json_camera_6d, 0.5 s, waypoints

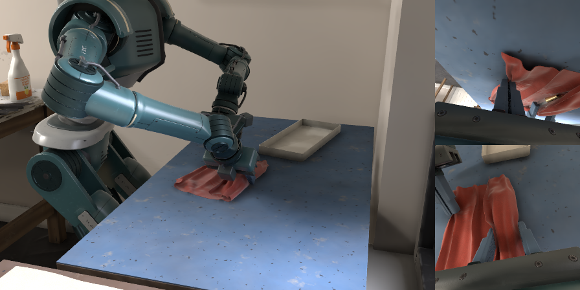R 56 74 1214, 27 47 84, 92 14 -38, 39. L -15 38 1326, -24 94 -26, 93 14 -35, 2. Base. Camera 475, 1 -95 -32
{"right": {"position": [0.056, 0.074, 1.214], "rotation": [0.294, -0.873, 0.388, 0.916, 0.142, -0.375], "gripper": 0.039}, "left": {"position": [-0.015, 0.038, 1.326], "rotation": [0.294, 0.326, 0.899, 0.925, 0.139, -0.353], "gripper": 0.002}, "base": [0.000, 0.000, 0.000]}

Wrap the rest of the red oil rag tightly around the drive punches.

{"right": {"position": [0.056, 0.074, 1.214], "rotation": [0.295, -0.873, 0.387, 0.915, 0.143, -0.376], "gripper": 0.036}, "left": {"position": [-0.008, 0.027, 1.319], "rotation": [0.294, 0.324, 0.899, 0.925, 0.140, -0.353], "gripper": 0.000}, "base": [0.000, 0.000, 0.000]}
